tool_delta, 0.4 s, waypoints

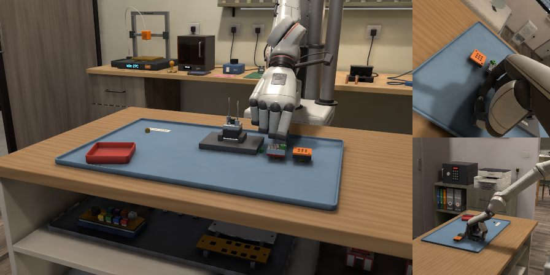R 189 308 896, 0 100 2, -31 2 -95, 0, tips 25 51 155, 26 81 157, 9 64 89, -14 61 79, -32 59 72. Base. Camera 312, 0 30 95, 100 -1 0

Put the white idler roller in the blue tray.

R500500500500500500509t500495500i499508500m500499508r500496505l501498505
